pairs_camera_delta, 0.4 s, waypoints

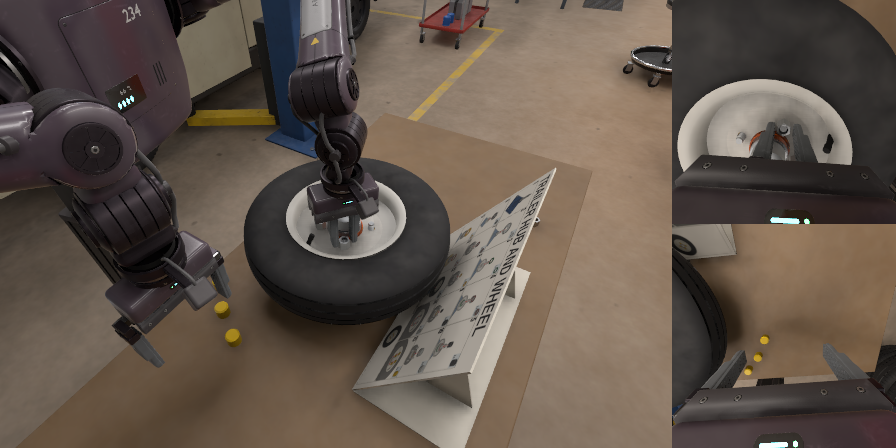R -196 131 506, 3 70 72, -55 61 -57, 110. L 14 24 690, 3 70 71, -95 25 -20, 25. Base. Camera 664, -4 -71 -71

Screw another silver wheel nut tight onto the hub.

R: position x=+0 y=+0 z=+0 rotation rx=-0.1 ry=+0.0 rz=+0.0 | L: position x=+0 y=+0 z=+1 grip=-16 | base forward=+0 left=+0 turn_left=+0.0
